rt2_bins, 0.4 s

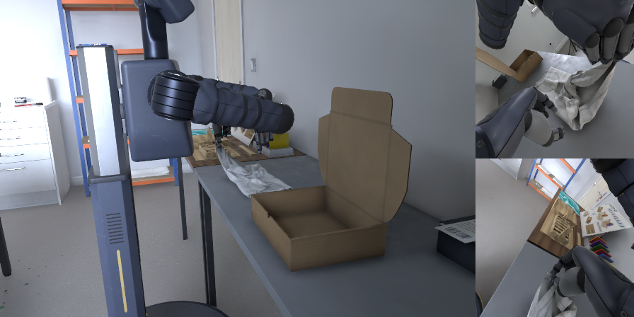R 284 274 120, 0 0 -100, 15 99 0, 0, tips 14 45 121, 17 53 123, 7 45 63, -10 43 56, -22 42 51. L 444 238 94, 0 0 -100, 38 92 0, 18, tips 15 -24 124, 15 -70 126, 7 -44 74, -10 -40 66, -21 -40 59. Base. Camera -38 -1119 433, 27 93 -25, 96 -28 -4

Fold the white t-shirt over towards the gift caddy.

0 129 130 134 129 128 137 255 128 128 128 128 127 127 128 128 128 128 128 128 128 128 128 128 128 128 128 128 128 205 128 128 128 128 128 128 128 128 128 128 128 128 128 128 128 128 128 128
